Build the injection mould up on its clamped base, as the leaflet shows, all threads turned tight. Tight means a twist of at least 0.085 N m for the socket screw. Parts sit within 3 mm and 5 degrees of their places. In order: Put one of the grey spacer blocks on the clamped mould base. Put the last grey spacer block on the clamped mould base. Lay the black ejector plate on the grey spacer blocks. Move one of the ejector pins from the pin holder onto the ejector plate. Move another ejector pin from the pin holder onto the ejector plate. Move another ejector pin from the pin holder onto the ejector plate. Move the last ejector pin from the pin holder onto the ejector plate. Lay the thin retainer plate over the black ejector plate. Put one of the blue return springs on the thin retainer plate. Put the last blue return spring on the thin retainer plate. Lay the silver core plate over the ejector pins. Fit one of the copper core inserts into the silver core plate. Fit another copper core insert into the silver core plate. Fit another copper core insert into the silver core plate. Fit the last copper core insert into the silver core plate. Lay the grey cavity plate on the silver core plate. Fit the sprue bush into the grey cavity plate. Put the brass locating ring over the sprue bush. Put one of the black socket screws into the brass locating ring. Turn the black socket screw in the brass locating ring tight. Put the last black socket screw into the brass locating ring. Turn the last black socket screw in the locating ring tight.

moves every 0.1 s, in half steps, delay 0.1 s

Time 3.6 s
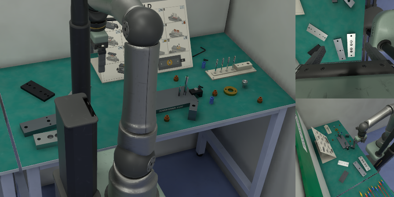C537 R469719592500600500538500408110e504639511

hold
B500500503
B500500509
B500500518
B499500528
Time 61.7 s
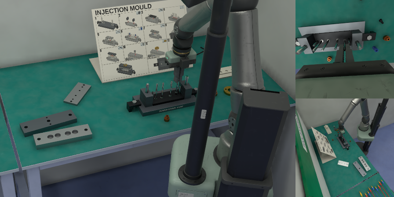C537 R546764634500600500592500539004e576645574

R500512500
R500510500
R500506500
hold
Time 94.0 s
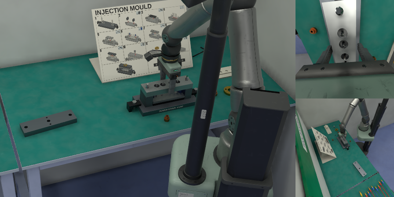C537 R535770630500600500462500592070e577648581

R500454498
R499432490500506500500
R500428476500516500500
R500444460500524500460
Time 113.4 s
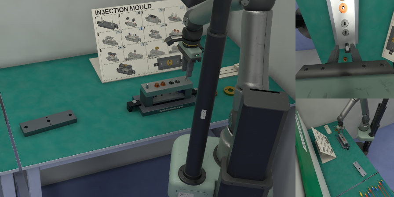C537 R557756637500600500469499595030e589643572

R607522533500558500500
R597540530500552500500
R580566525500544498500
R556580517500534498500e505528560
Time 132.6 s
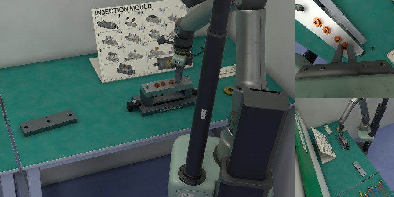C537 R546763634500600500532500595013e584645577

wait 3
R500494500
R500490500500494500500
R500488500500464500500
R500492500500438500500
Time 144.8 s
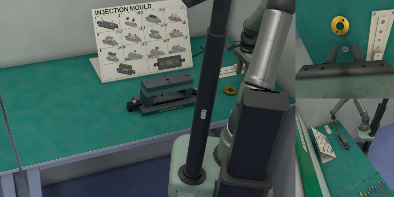C537 R617774661500600500461500592040e614656592

hold
hold
R500500500
R500508500
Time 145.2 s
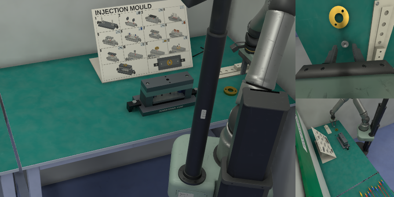C537 R620775662500600500461500592040e616657594

R500520502
R498530502
R498532500
R500526498
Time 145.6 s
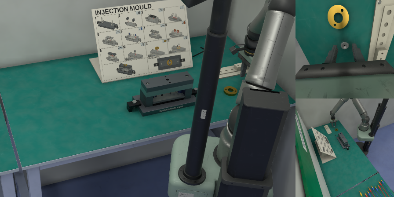C537 R620779662500600500461500592040e617659596

hold
hold
hold
hold
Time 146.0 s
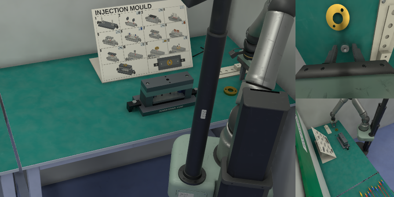C537 R620782662500600500461500592040e617660597

R500500500500500500460
hold
hold
hold
R500496502
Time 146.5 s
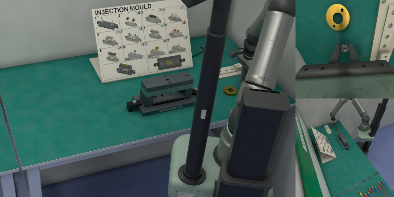C537 R620782662500600500461500592022e617660597

R500472502
R494444499
R471430488
R444432479
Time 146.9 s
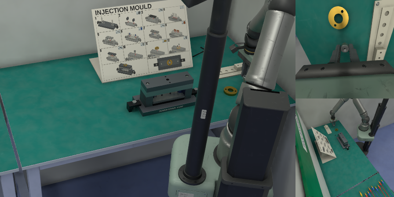C537 R619774662500600500462500592022e616657594

R423444471
R413458465
R407468464
R405472464
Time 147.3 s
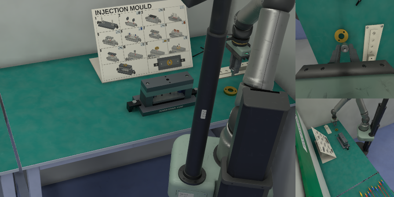C537 R602763655500600500461500592022e607649584

R405474464
R405474464
R407474464
R407472464
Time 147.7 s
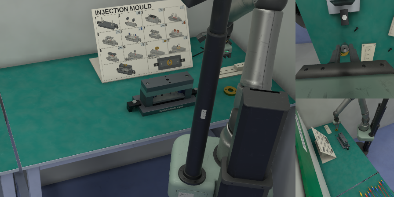C537 R581757647500600500461500592022e599645577

R407472464
R405472464
R405474466
R405476464
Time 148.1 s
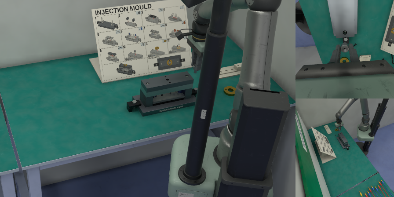C537 R560751639501600500461500592022e592642571

R405480464
R409490466
R429512472
R452528482
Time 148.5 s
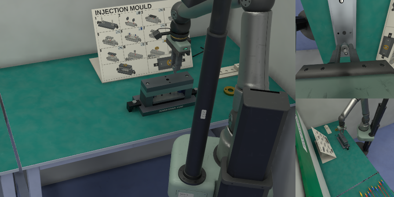C537 R540748631501600500461500592022e587642569

R477522492
hold
hold
hold
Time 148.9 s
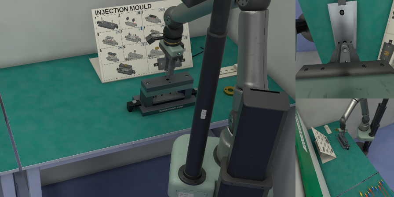C537 R536752630500600500461500592022e585643573

R498506500
R498512500
R498518500
R500522498
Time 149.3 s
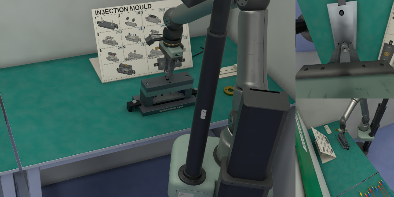C537 R535753630500600500461500592022e585644573

R502520500
R502518500
hold
hold
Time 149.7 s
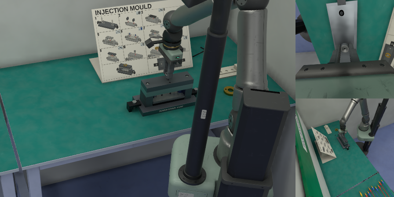C537 R535756630500600500461500592022e584644575

hold
R502506500500454500500
R502500500500408500500
R502498500500390500500
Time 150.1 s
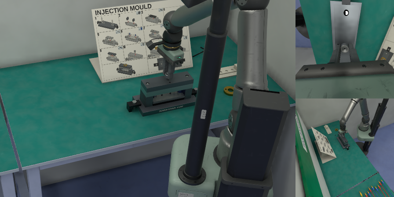C537 R535756630500600500441500581023e585644575

R500500500500398500500
R500512500500438500500
R500522500500478500500
R500518500
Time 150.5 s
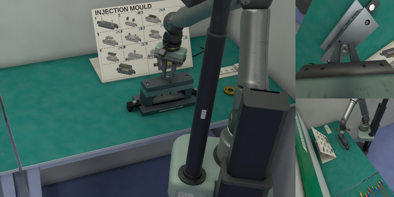C537 R535758630500600500406500534023e588645578

hold
hold
R500500500500500500509
hold
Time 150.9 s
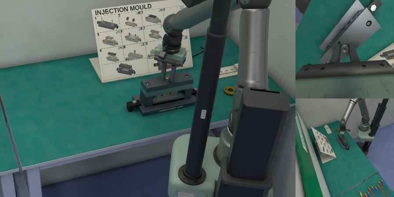C537 R535759630500600500406500534023e588646580

R500500500500500500509
R500500500500506500509
R500500500500536500500
R500500500500568500509
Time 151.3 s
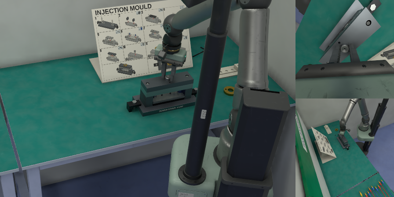C537 R535759630500600500408500539023e588646580

R500500500500580500500
R500500500500582500500
R500500500500584500500
R498500500500578500509
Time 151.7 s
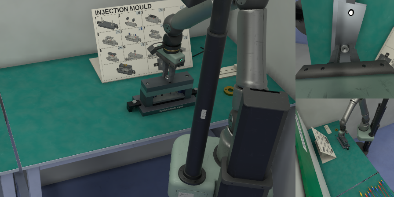C537 R535759630500600500446500584024e585645578

R500500500500550500509
hold
hold
R500500500500500500500
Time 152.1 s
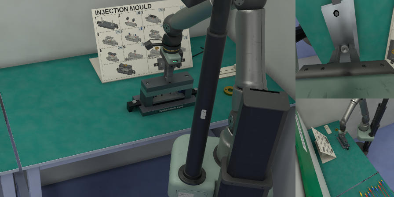C537 R535759630500600500474500596024e583645576

hold
R500500500500500500490
hold
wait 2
R500500500500508500500
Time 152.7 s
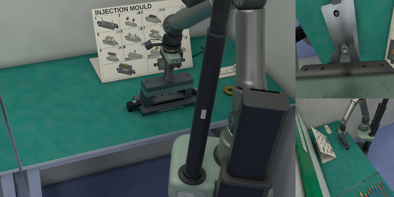C537 R535759630500600500474500597023e583645576

R500500500500544500500
R500500500500576500500
R500500500500556500500
R500502500500522500500
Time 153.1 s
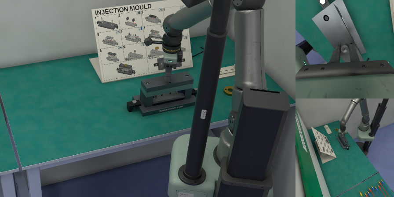C537 R535759630500600500509500600023e582645576

R500510500
R500516500
R500508500
R500498500
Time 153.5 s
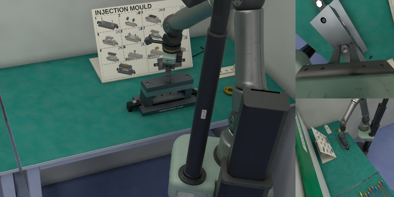C537 R535759630500600501513499599023e581645576

R500496500
hold
hold
R500496500500498500510
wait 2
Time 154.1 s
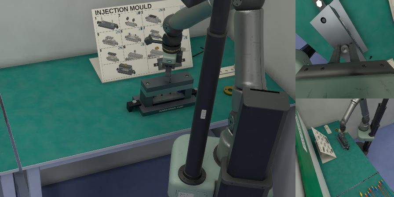C537 R535759630500600501513499599025e582645575

hold
R500486500
R500460500
R518448504
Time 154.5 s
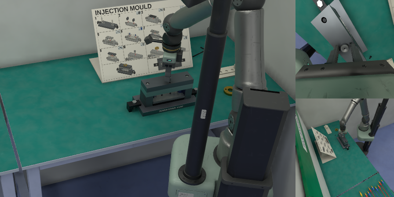C537 R535758630500600501513499599033e582644574

R550458516
R575482526498500500540
R587510529498500500540
R591530530500500500529
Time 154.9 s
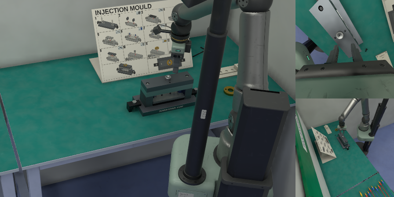C537 R545749633500600500513500599047e586642568

R589536530
R589538528
R589538528
R591538528
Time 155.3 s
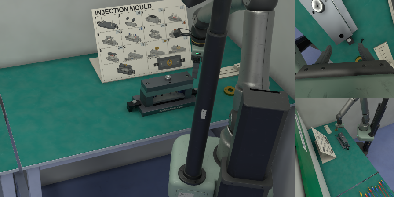C537 R564756639499600500513500599073e590643572

R589536530
R589538528
R589540528
R587542529
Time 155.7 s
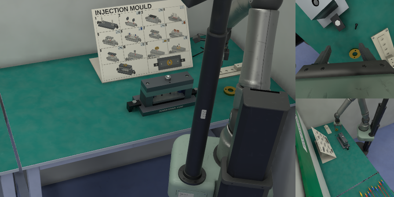C537 R584765646499600500512500599076e597646579

R583548529
R568554522
R543554514
R523540508
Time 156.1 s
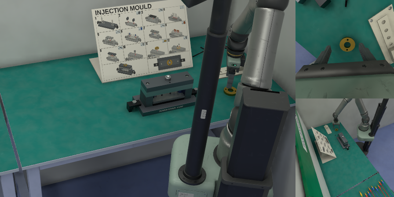C537 R601775652499600500513500599076e605652589

R508518503
hold
hold
hold
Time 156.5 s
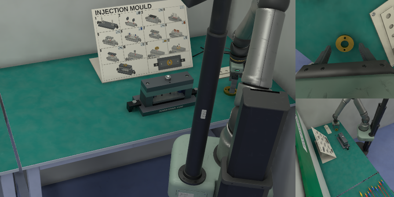C537 R604781653500600500513500599076e606654593

hold
R500514500
R500526500498500498500
R500530500
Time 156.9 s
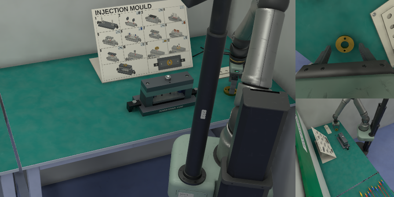C537 R604783653500600500513500599076e606655593

R500528500500500500500
R500516500
R500506500
hold
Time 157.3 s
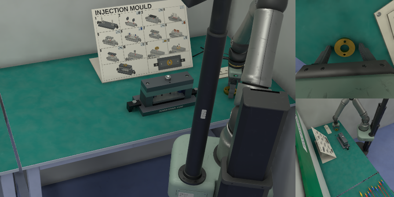C537 R604787653500600500513500599076e607657597

hold
R500500500500500500460
R500500500500500500460
R500500500500500500460
R500500500500500500490
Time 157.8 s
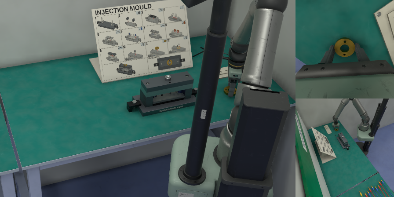C537 R604787653500600500513500599055e607657597

R500496500500500500490
R500474500500502500490
R498446500500504500500
R490420497500508500500
R477408492500514500500
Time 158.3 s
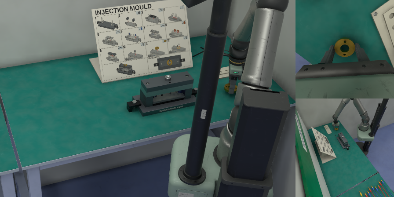C537 R604782653500600500514500599055e606655594

R452416484500522500500
R432434478500528500500
R415454473500530500500
R409466470500532500500
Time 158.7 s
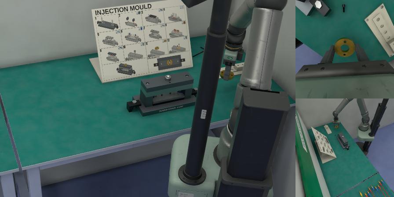C537 R595764650500600500529500596055e599647581

R405474470500534500500
R405478468498536502500
R405480468498536502500
R405478470500534500500
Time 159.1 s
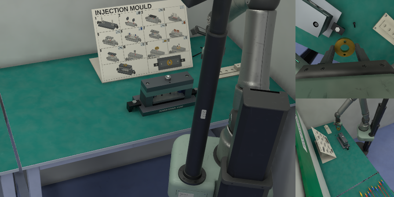C537 R574758643500600500553500585055e591643574

R403478468500534500500
R403478468500536502500
R405480470500536502500
R409484470500534500500
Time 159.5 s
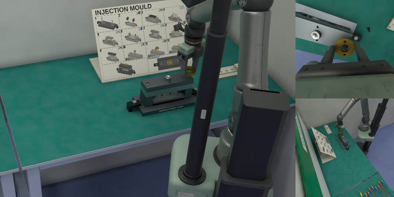C537 R553753636500600500573500568055e586642570

R423498475500528500500
R444510483500520500500
R471510490500512502500
hold
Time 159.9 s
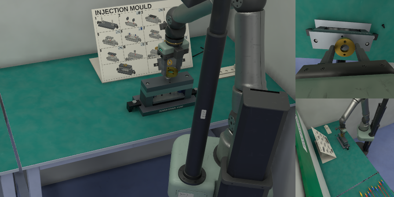C537 R537753630500600500586500551055e581643570

hold
hold
R500500500
hold
hold
